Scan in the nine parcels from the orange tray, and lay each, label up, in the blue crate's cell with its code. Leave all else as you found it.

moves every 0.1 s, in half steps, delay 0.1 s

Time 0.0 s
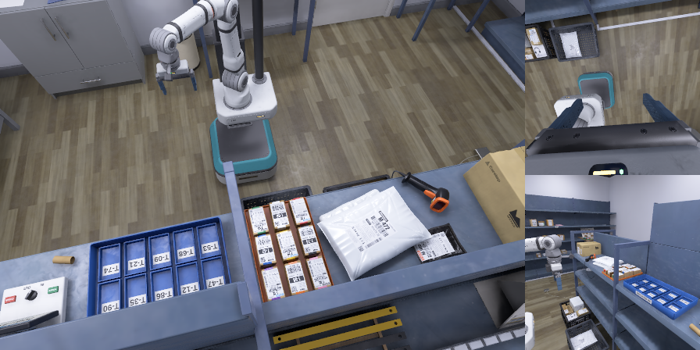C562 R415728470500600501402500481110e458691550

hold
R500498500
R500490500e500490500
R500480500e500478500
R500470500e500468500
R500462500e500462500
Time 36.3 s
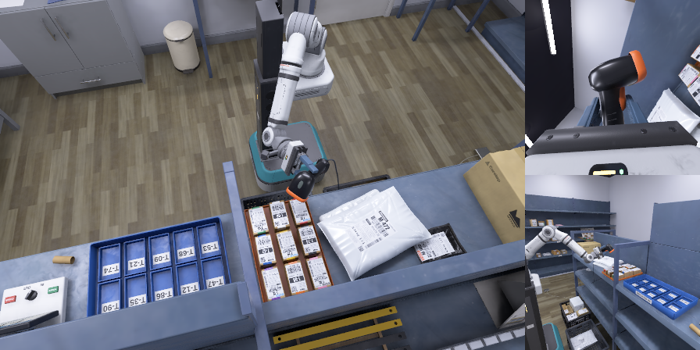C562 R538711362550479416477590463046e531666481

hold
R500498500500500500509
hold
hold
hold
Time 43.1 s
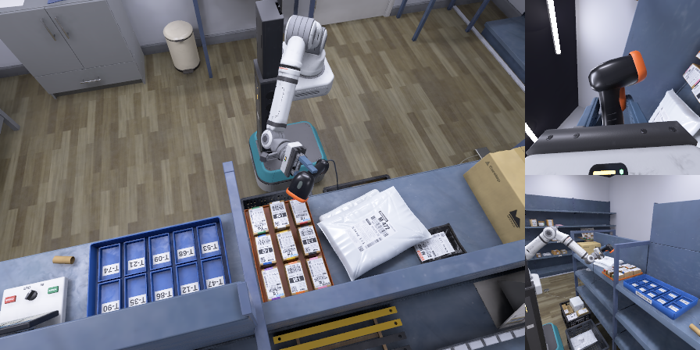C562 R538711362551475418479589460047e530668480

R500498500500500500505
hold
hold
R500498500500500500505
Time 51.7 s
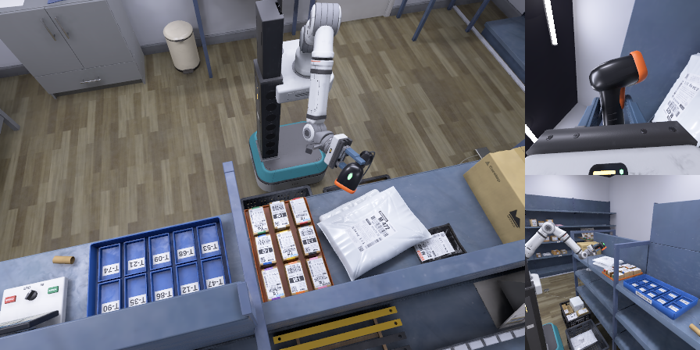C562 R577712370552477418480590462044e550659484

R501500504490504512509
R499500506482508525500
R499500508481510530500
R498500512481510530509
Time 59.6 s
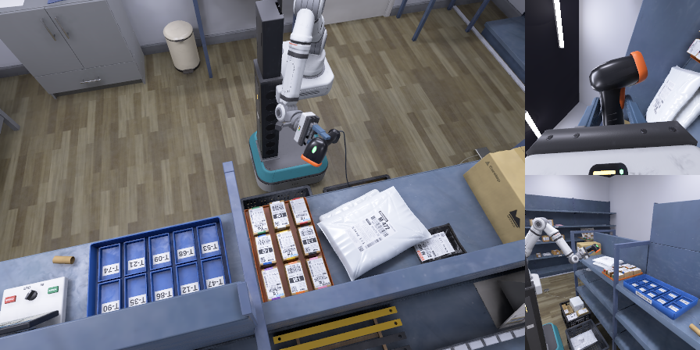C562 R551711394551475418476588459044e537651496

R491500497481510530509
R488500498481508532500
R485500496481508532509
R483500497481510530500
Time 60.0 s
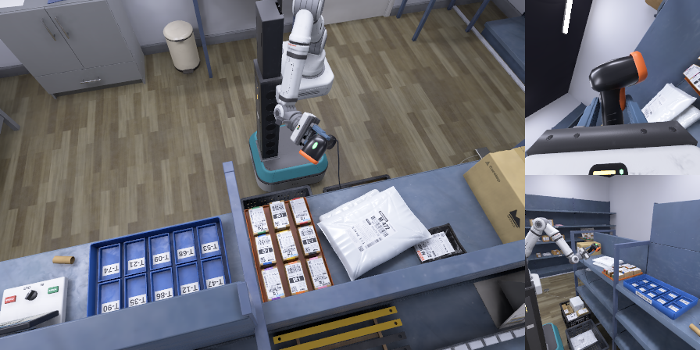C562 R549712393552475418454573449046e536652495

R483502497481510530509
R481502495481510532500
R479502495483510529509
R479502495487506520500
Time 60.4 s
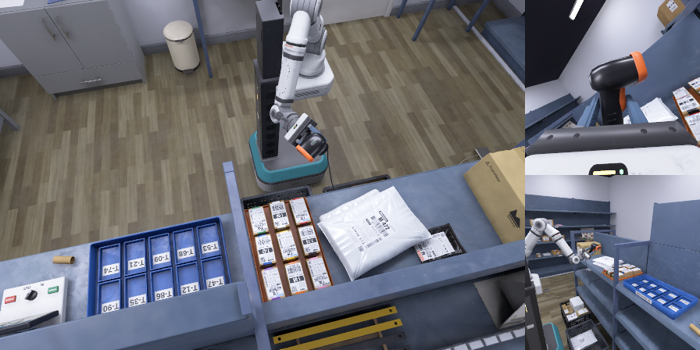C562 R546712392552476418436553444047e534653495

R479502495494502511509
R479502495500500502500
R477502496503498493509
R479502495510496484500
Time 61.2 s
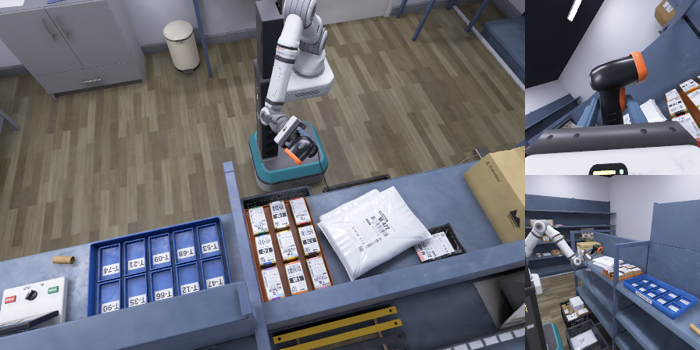C562 R536714390552476418441559445047e529655493

R486500498519492470500
R488500498519490468500
R489500498519490468500
R493500497519490470500
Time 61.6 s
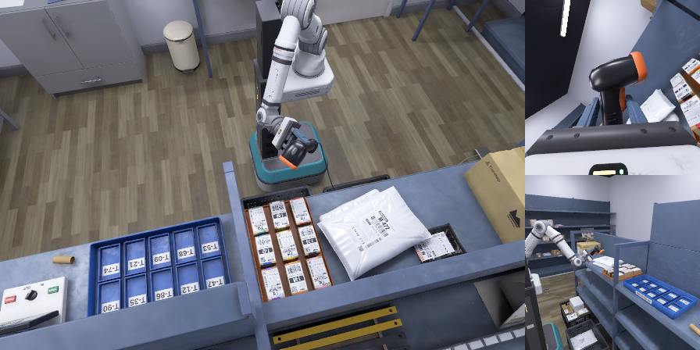C562 R533714390552476418461578452047e527656493

R498500500518492473500
R498500500511496482500
R500500500505498493500
hold
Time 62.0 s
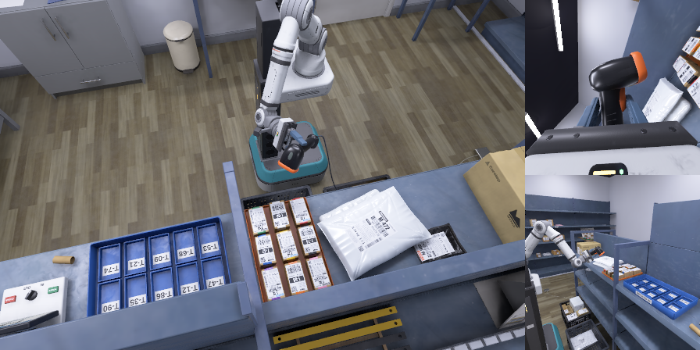C562 R532714389552476418479589461047e526657492

hold
hold
hold
R500498500500500500505
hold
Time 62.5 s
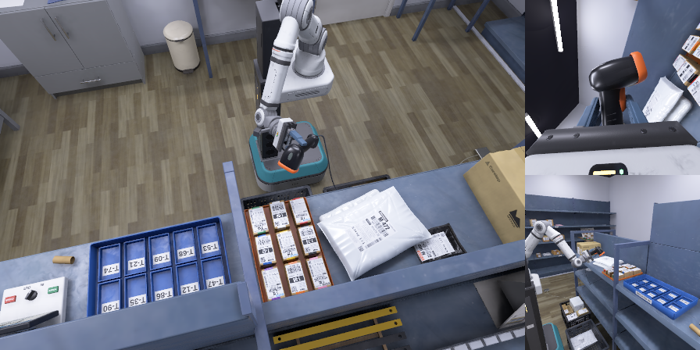C562 R532714389552476418479590461047e526657493

hold
R500500500500500500505
hold
hold
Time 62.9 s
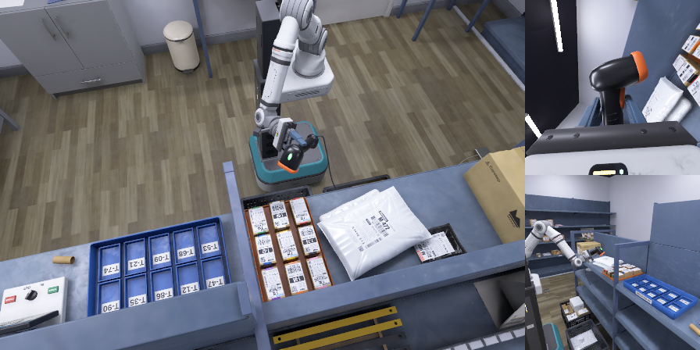C562 R532714389552477418479590461044e526657493

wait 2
R531502501499498506500
R565508499500494514500
R595514498500490524500
R609516498501488530500
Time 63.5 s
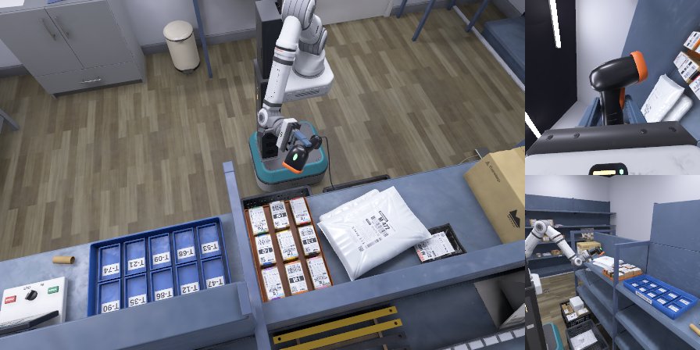C562 R538715389555479419476589461044e529656492

R613520499502488534500
R611522500500486536500
R606522501500486536500
R600522502502486536500
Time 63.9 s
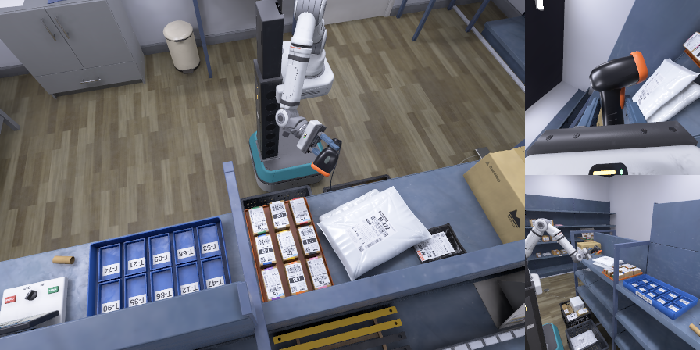C562 R562720389565494424459581458044e539653493

R596522502502488536500
R593522501500488536500
R591524499500486538500
R587522500502486538500
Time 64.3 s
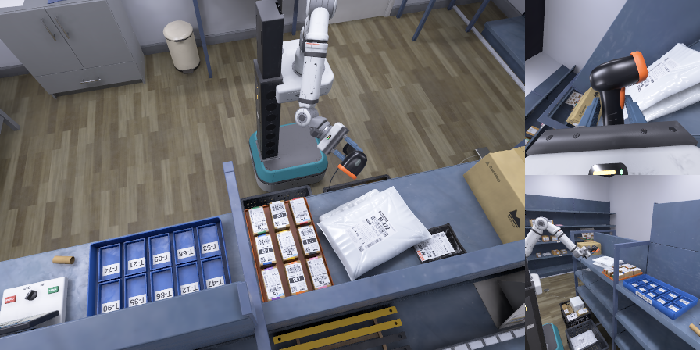C562 R582725389571513431443568454044e548650495

R585520502502486536500
R586520504502488536500
R584520504502488536500
R584520506502486536500
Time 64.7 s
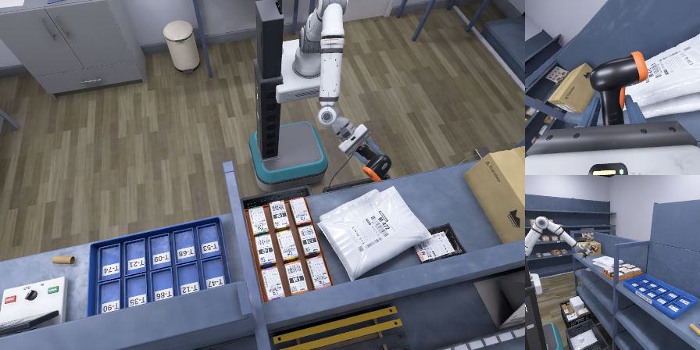C562 R601730389571534439431551448044e556649496

R582520507502486536500
R584522504500488536500
R584522502500488536500
R583524500502486536500
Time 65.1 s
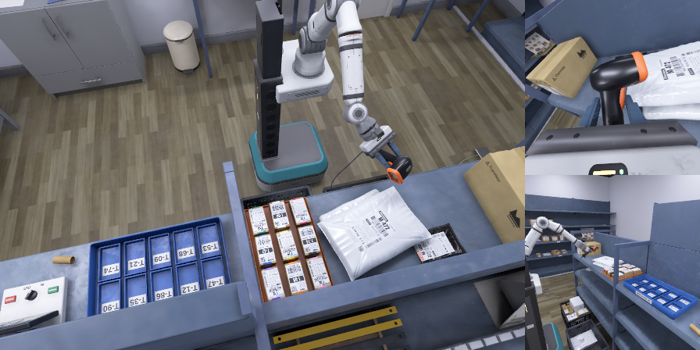C562 R619735390565553446426532441044e566650497

R584526494502486536500
R586532490500486535500
R583536484500488535500
R578540481501488532500
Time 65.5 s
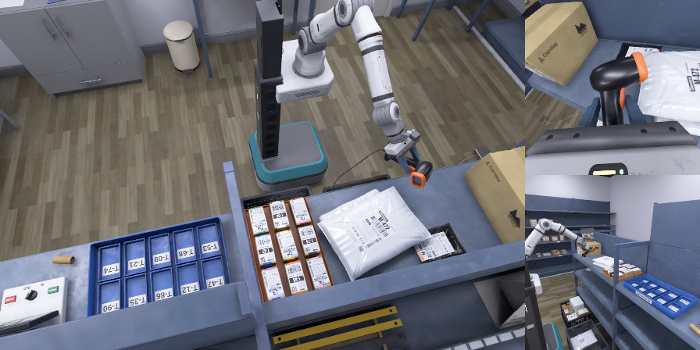C562 R637741389554570453426512434044e577655493

R567538479501490528500
R556538481500490524500
R542534483499492520500
R534530484499494516500
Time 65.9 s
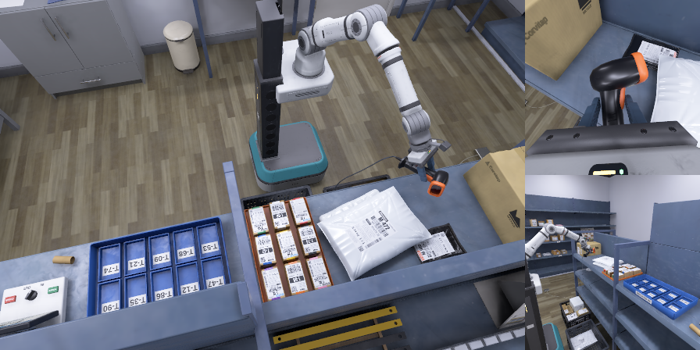C562 R652749384541581458431497428044e588665486

R528530487500496512500
R525530490500496510500
R521534490500496510500
R517536491500496510500
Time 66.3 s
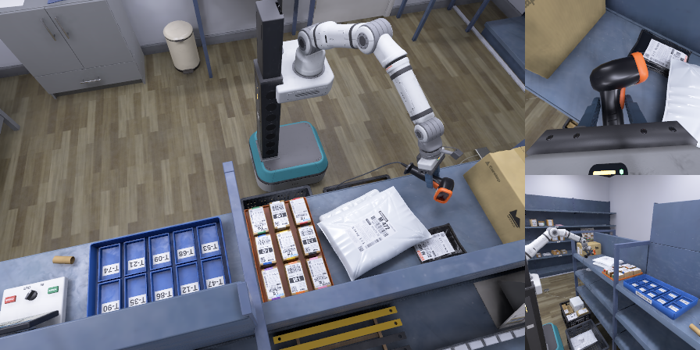C562 R658756381534584459434490425044e595674482

R509538494500496510500
R504538497499496508500
R500540500
R500538500
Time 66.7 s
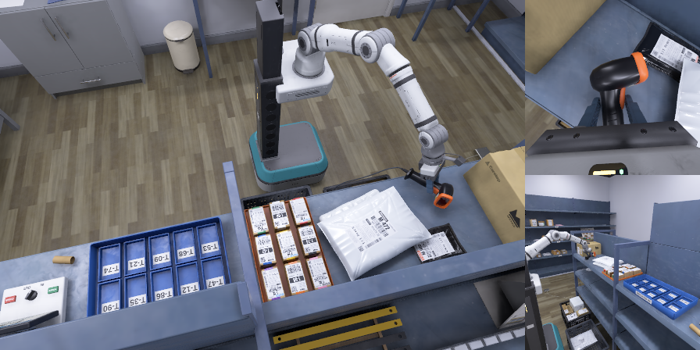C562 R661764380529587460438486423044e599681479

R500530500
R500518500
R500508502
hold
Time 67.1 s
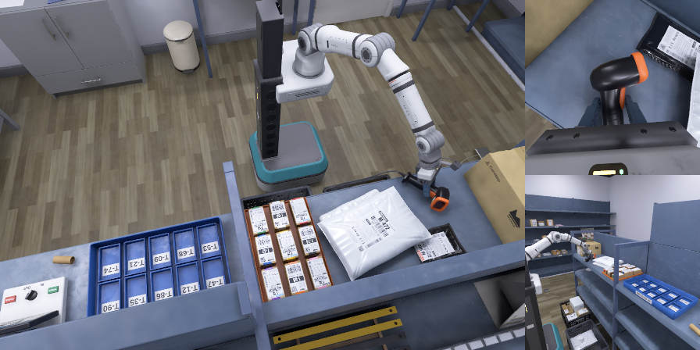C562 R661771380529587460438485423044e599684478

hold
hold
hold
R500500500
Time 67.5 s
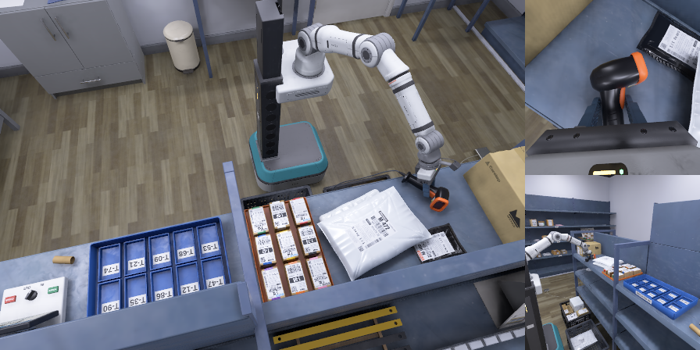C562 R661771380529587460438485423044e600684478

hold
hold
hold
R500502500500500500524
hold
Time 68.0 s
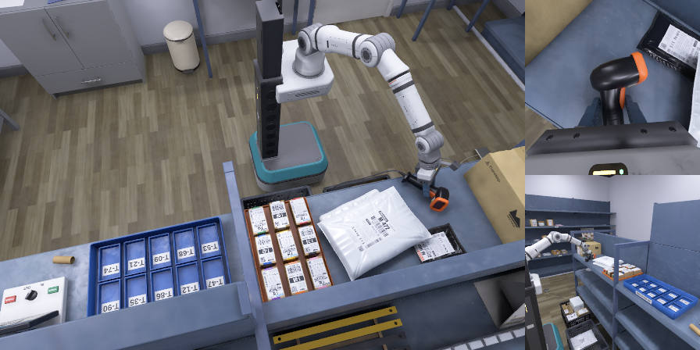C562 R661771380529587460438485423044e600684478

hold
hold
hold
hold
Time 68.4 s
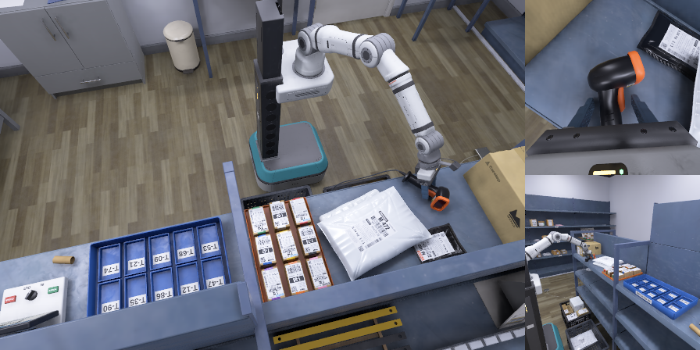C562 R661772380529587460438485423068e600684477

hold
R497486505
R493466509
R488444514
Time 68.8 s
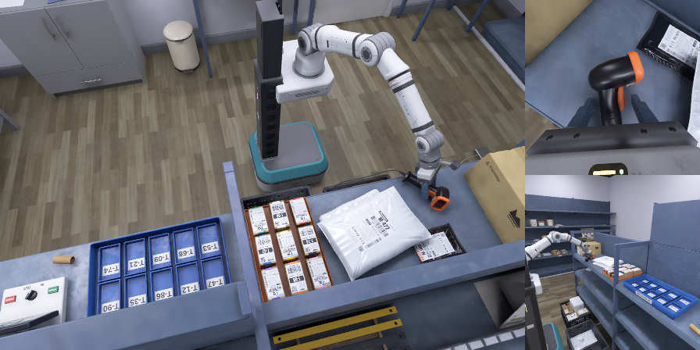C562 R660770381529587460438485423068e599683478

R485430517500502500500
R470428515500504498500
R451434510499506496500
R430446504497508496500
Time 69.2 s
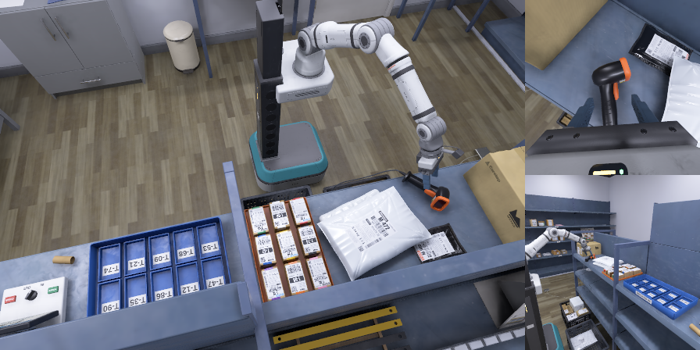C562 R656756384529586459436486424068e596674483

R416460498497510496500
R408474495497512496500
R401482490497512496500
R397488489497512494500
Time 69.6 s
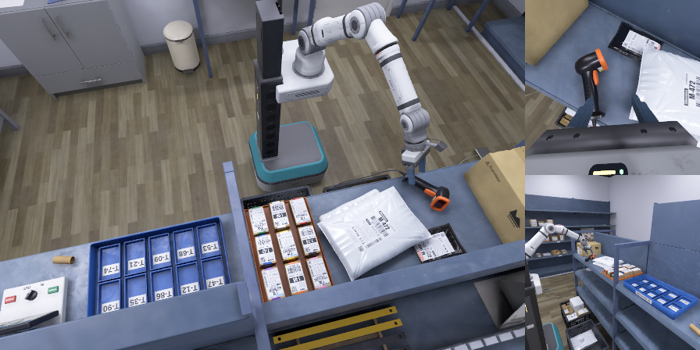C562 R638748383529585455430486430068e586663487

R396494487497512494500
R396498485497514494500
R394500485497516494500
R392502485497516494500
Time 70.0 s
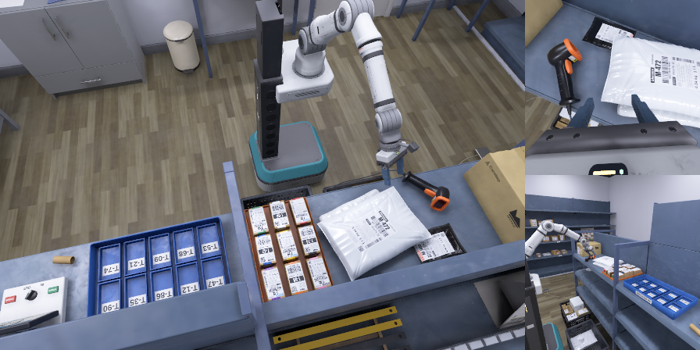C562 R615747380528582450423488437068e575657489

R392502485495516495500
R394504485495516495500
R394506485497514494500
R394504485497514494500
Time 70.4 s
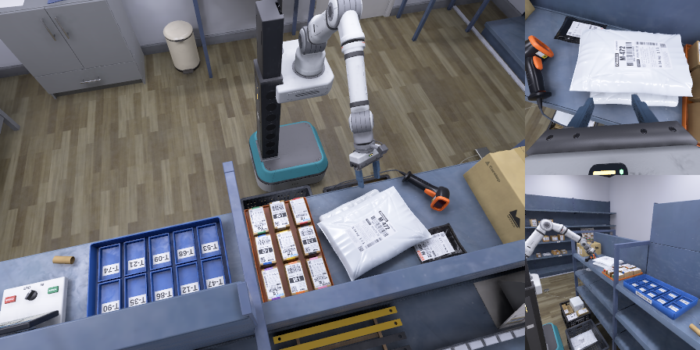C562 R593748377525579445416490447068e566654490

R394502485497516494500
R396502485495516495500
R396504483495516495500
R394504483497514494500
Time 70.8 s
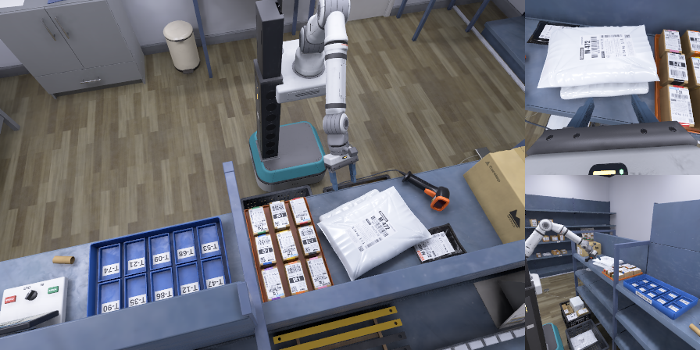C562 R570748374523577440410492457068e557654489

R394504483497514494500
R396504485497514494500
R396504485495514495500
R396502483495514495500
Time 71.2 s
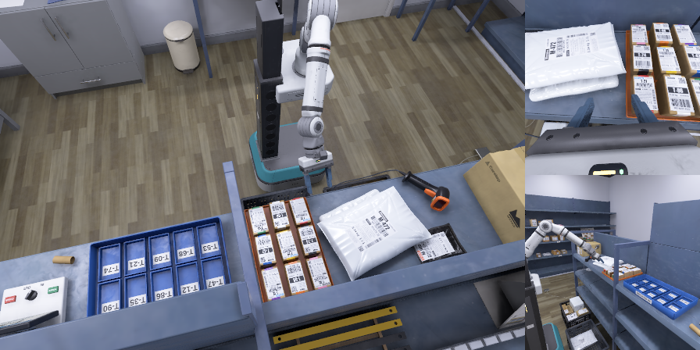C562 R548749371520574436406496466068e547656488

R394504485497514494500
R394504483497512496500
R392504483497512496500
R404506485497510496500
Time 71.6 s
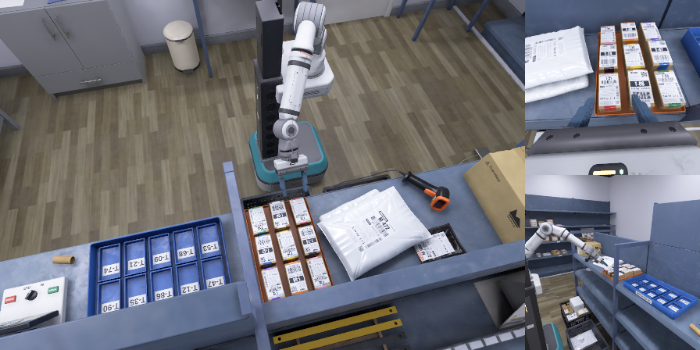C562 R525750367516572432403498475068e537660485

R423504486497508496500
R454504491
hold
hold
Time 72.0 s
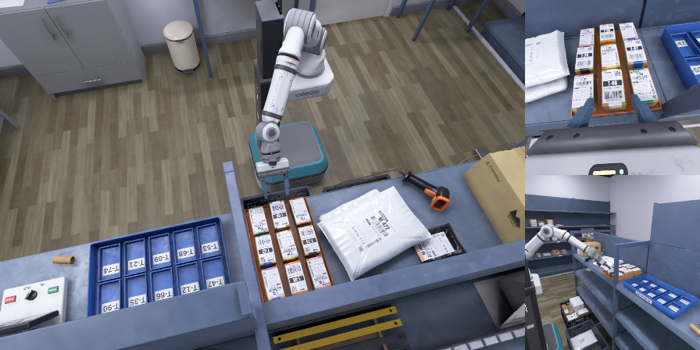C562 R511751365515571431402501480068e530664483

hold
hold
hold
R499510492
R499522484
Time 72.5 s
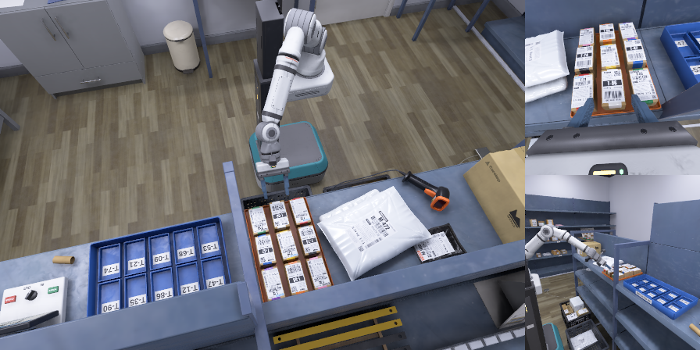C562 R511751365514571431402500480068e530664483

R501532480
R503534479
R503534481
R503534483
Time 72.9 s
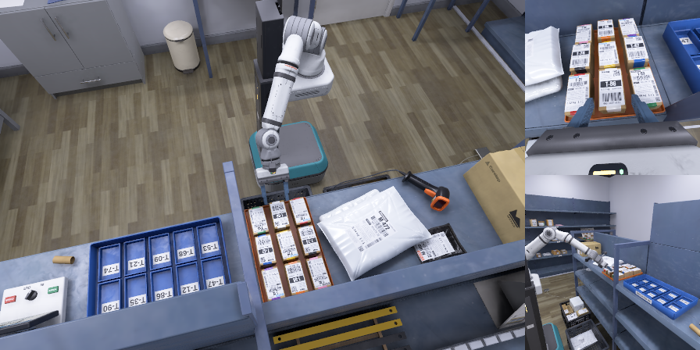C562 R511757361514571431402500480068e529669479

R503534483
R503532483
R504526485
R503520491
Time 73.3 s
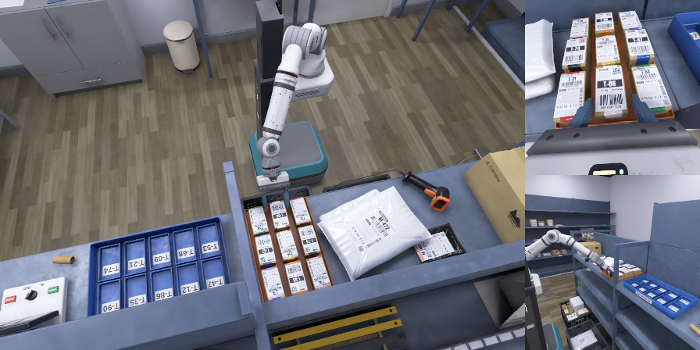C562 R512764358515571431402500480068e528675475

R501510496
R502506498
R502502498
hold
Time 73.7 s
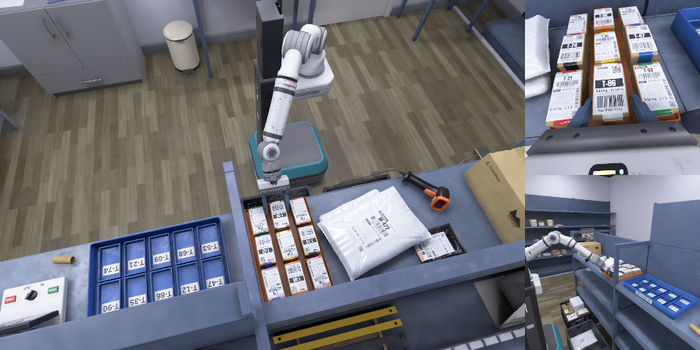C562 R512767356514571431402500480068e528677473

hold
R500500500500500500495
hold
hold
R500498500500500500495
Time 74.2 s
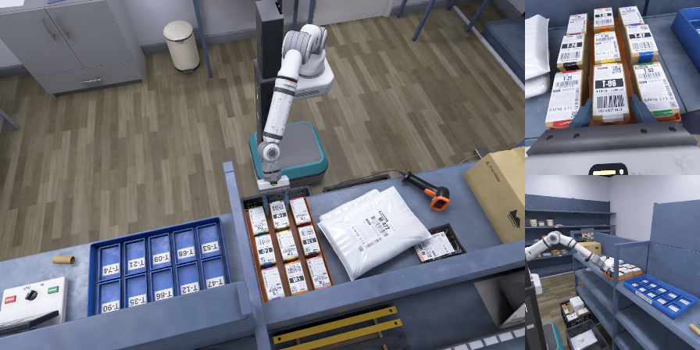C562 R512767356514571431402500480063e528677473

hold
R500498500500500500495
hold
hold
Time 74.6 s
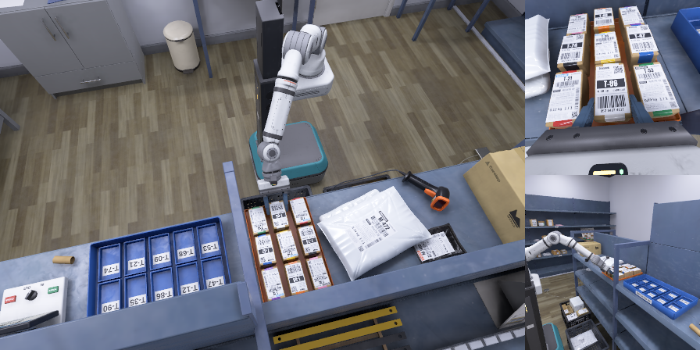C562 R512767356514571431402500480057e528677473

hold
R500500500500500500495
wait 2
R500476502
R502450510
R501434540
R500438575498498500500
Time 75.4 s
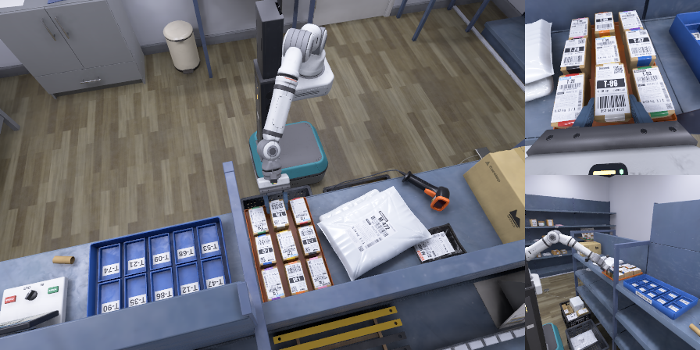C562 R512763357514571431402500480057e529675475

R500454597
R502474607498498500500
R504496611498498498500
R504514611
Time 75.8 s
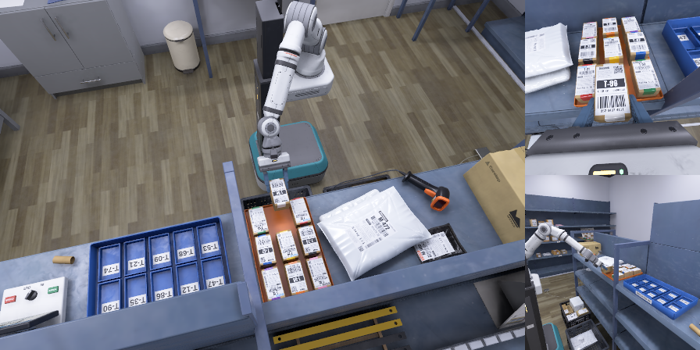C562 R513753375515570430402500479057e530659489

R505532607502496500500
R508544598502496502500
R507540580502498502500
R506528558
